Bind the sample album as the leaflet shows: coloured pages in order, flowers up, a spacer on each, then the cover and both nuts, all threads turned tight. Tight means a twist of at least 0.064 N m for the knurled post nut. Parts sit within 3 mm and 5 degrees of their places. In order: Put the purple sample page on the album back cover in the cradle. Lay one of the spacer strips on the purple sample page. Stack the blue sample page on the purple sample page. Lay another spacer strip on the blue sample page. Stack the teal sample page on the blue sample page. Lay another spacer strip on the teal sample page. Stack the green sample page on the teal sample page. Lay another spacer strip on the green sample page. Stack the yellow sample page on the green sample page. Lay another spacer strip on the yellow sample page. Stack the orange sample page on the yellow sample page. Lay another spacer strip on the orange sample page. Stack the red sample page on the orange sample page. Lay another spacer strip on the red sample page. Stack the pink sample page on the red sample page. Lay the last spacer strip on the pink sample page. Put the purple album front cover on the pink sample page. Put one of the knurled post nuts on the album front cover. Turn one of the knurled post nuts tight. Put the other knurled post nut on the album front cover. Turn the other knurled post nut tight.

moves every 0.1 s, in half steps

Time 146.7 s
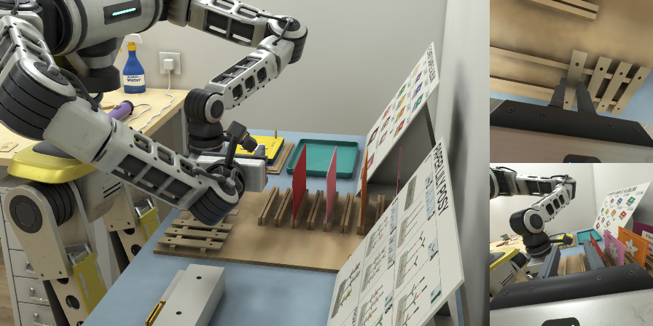C521 R501600523522500597597500478044e434557451 L481641547500600500478500403021e521567602

L517470557
L525478579
L531486593
L533488599
L535488601
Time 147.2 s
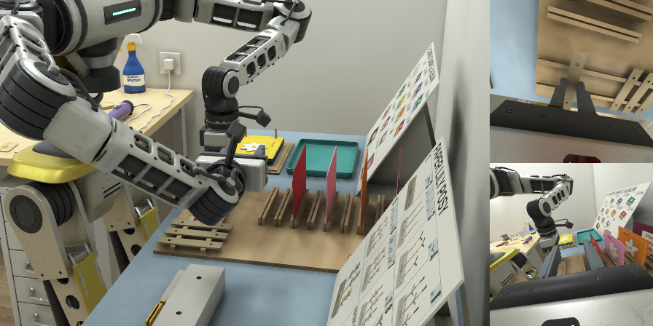C521 R501600523522500597597500478044e434557451 L489636569500600499478499403021e525561625

L533488602
L532488601e474460619
L533488599e460462619
L532488601
L531490602
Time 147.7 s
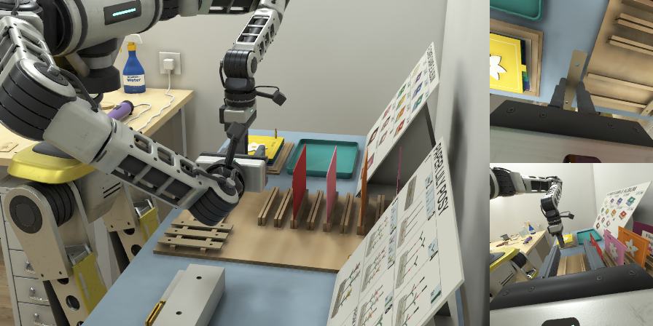C521 R501600523522500597597500478044e434557450 L498633596500600499478499403021e516552658

L529490603
L525494605
L521496606
L518498606
L518500606
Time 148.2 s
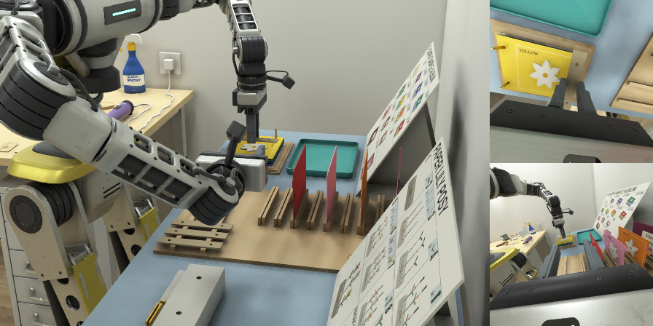C521 R501600523522500597597500478044e434557450 L504631624500600499478499402021e487548686

L518500606
L515500606e390500531
L515500603e408500518
L514502593e428500510
L512502581
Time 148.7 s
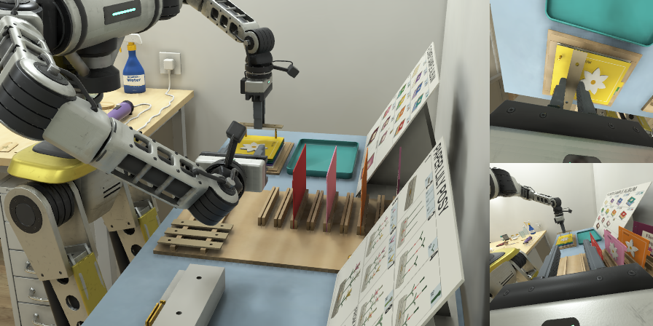C521 R501600523522500597597500478044e434557450 L508632651500600499478499402021e460548694

L510506555
L504512530
L501514510
hold
hold
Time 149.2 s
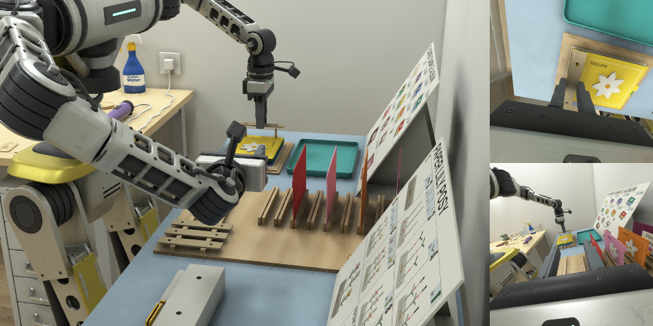C521 R501600523522500597597500478044e434557450 L509634656500600500478500402021e456547694

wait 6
L497502500
L497504500501500501500
L497506500
L500510500
L500512500
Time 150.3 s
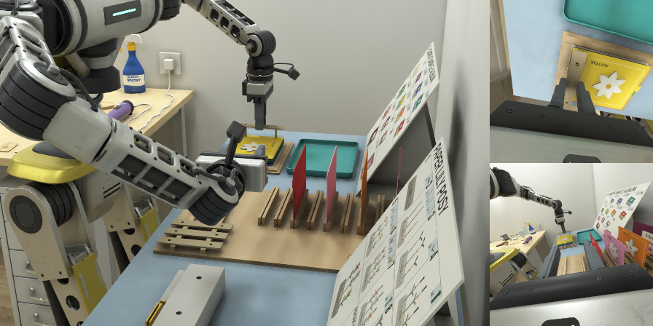C521 R501600523522500597597500478044e434557450 L509635656500600500478500402021e457547694

L500510500
L500510500
L500510500
L500508500
hold
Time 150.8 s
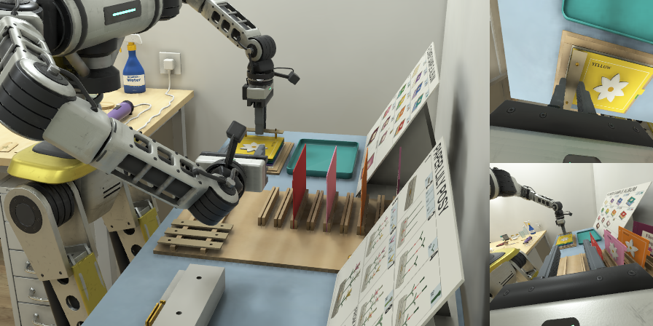C521 R501600523522500597597500478044e434557450 L509638656500600500478500402021e459547694

hold
hold
L500506500
L500512500
L500516500
L500514500e516494499
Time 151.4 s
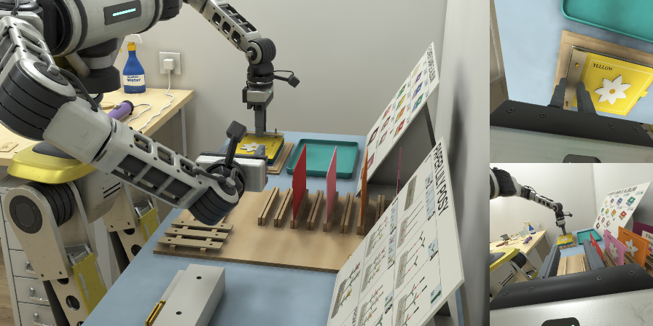C521 R501600523522500597597500478044e434557450 L509640656500600500478500402021e461547694

L500508500e511492500
hold
hold
L500500500
R500500500500500500484 L500500500500500500510
L500500500500500500507
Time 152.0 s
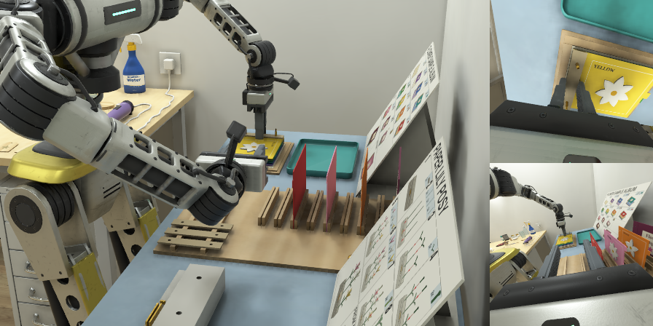C521 R501600523522500597597500478043e434557450 L509641656500600500478500402029e462546694

hold
hold
hold
L500492500
L500478500
L501458499
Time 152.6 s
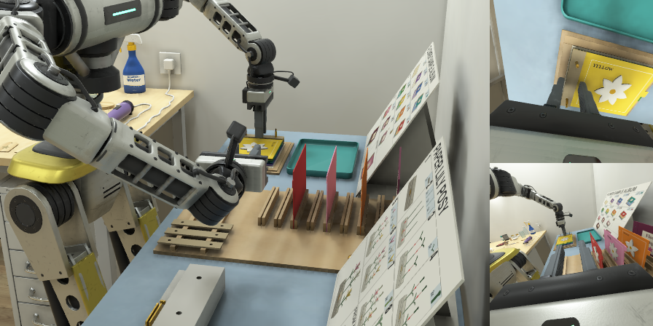C521 R501600523522500597597500478028e434557450 L509639656500600500478500402028e461546694

L501444493500496500500
L504446470500484500500
L509458446500472500500
L514466432500466500500
L514470429500464500500
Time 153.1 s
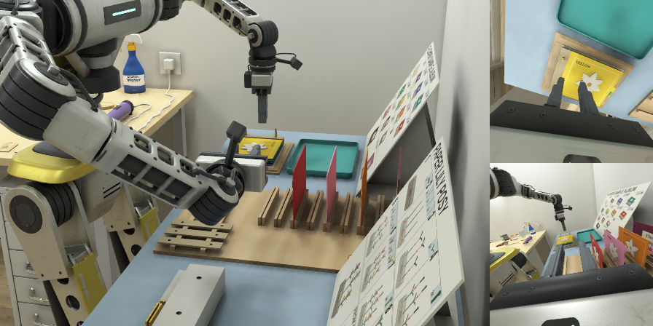C521 R501600523522500597597500478028e434557450 L511627646500600500495500400028e463546694

L513472431500462500500
L512472429500462500500
L513472428500462500500
L516472425499462499500
L517474421499462499500
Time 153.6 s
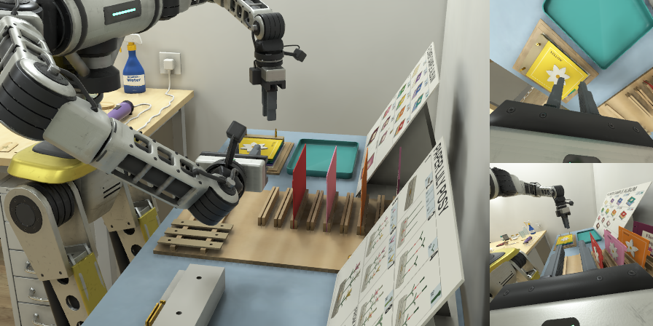C521 R501600523522500597597500478028e434557450 L514619627500600500530500404028e481547689

L517476415500464500500
Re500500500 L522480408499464501500e598490440
L526482401499464501500
L529484398499464499500
L527488397499468499500
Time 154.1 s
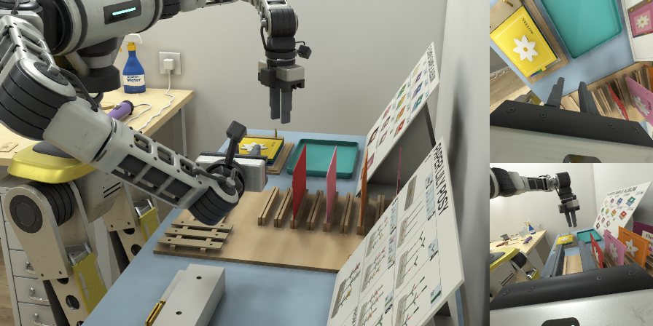C521 R501600523522500597597500478028e434557451 L520613602500600500559500419028e506545672

L529490398499470499500
L529492398500470500500
L530492397499470501500e554490401
L533490397499470499500
L540492401499470499500
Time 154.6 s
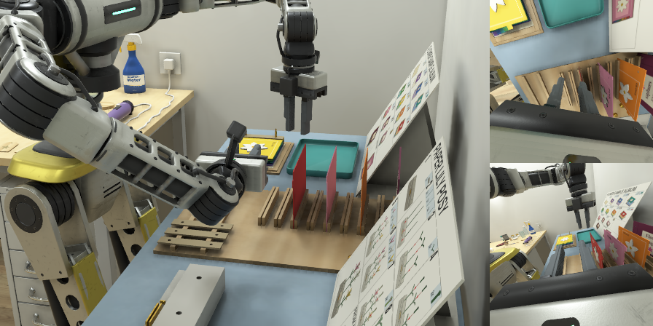C521 R501600523522500597597500478028e434557451 L528611575500600501579500439028e522543645

L547496405499470499500
L558498411499470499500
L567500417499472499500
L572502425500472500500
L575504431500474500500
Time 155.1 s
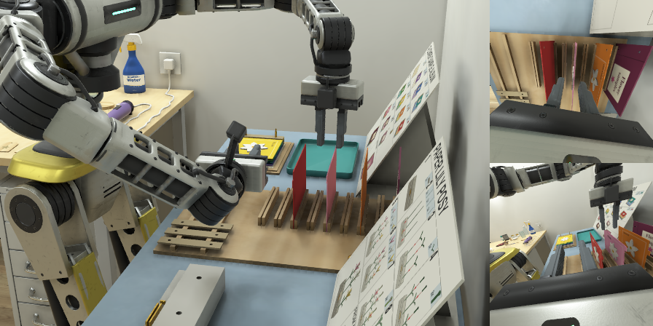C521 R501600523522500597597500478028e434557451 L543611551499600501593501463028e527544620

L567502442499478499500
L555502454499482499500
L538502470499488499500
L524502482500492497500
L513502493
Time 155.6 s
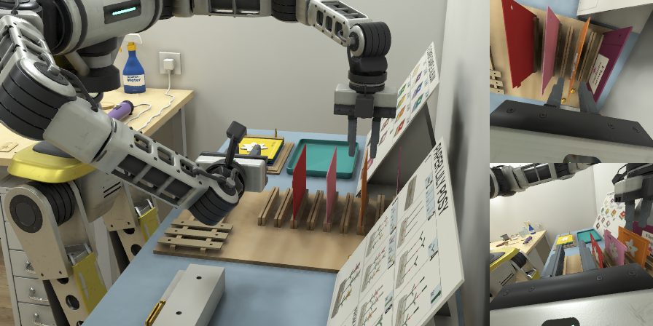C521 R501600523522500597597500478028e434557451 L556611540499600500597501477028e525547604

hold
hold
hold
hold
hold
L501508501
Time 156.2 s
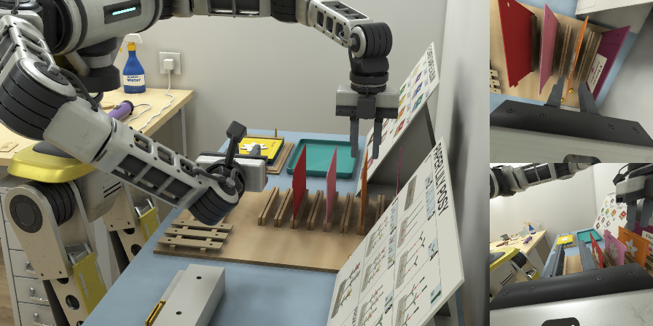C521 R501600523522500597597500478028e434557451 L556611540500600500598500478028e525547604

L501520501
L501536501
L500546500
L500542500
L500528500
